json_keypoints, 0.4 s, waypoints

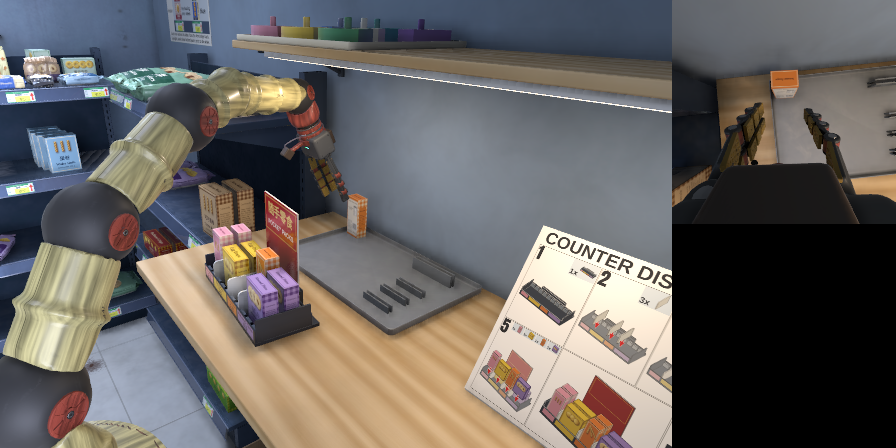R 820 304 149, 40 -8 -91, -17 -99 2, 65. Base. Camera -3 -571 565, 63 67 -39, 73 -68 2
{"arm": {"points": [772.0, 314.2, 258.8, 827.2, 345.7, 148.6, 812.7, 262.4, 150.0]}, "base": [0.0, 0.0, 0.000]}

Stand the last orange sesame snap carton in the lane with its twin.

{"arm": {"points": [816.7, 299.0, 273.2, 872.5, 333.1, 164.0, 859.0, 249.6, 163.8]}}
